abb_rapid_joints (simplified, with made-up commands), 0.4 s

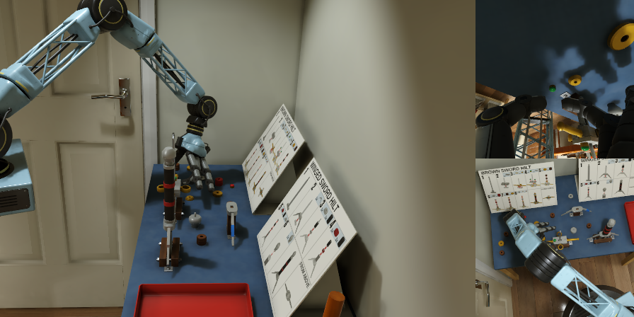R joints -29 52 -18 90 8 65 78, 661 143 49, -39 -23 -89, 37 -93 8, 26, tips 0 -26 158, 30 124 157, 0 23 160, -30 125 157. Torso joints 448. Camera 113 -1361 791, 42 82 -37, 90 -44 4
MoveAbsJ [-28.5,52.5,-18.1,90.2,7.5,65.2,78.5], v10, fine, tool0;
g_MoveTo 25.8;
Set_thumb [0.0,-25.8,157.8];
Set_index [30.3,124.2,157.1];
Set_middle [0.0,23.3,160.1];
Set_ring [-30.3,124.8,156.7];
Set_torso [447.7];

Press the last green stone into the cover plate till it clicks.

MoveAbsJ [-28.3,52.7,-18.0,90.8,8.5,64.5,79.4], v20, fine, tool0;
g_MoveTo 26.3;
Set_thumb [0.0,-26.4,157.8];
Set_index [30.3,123.8,157.6];
Set_middle [0.0,23.4,160.0];
Set_ring [-30.3,124.0,157.2];
